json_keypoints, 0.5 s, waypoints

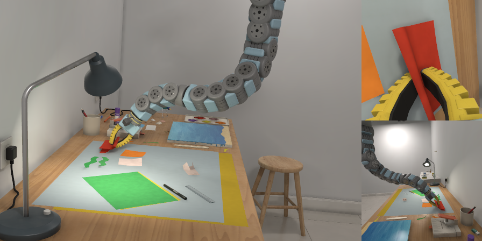R 603 294 21, 47 35 -81, 66 47 59, 2. Base. Camera -758 1704 555, 57 -79 -21, -80 -60 8
{"arm": {"points": [545.9, 252.0, 118.4, 595.4, 288.4, 14.7, 610.2, 299.0, 28.0]}, "base": [0.0, 0.0, 0.000]}

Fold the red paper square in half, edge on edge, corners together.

{"arm": {"points": [585.9, 278.1, 130.7, 587.6, 279.7, 10.1, 608.1, 294.5, 13.3]}, "base": [0.1, -0.1, 0.000]}
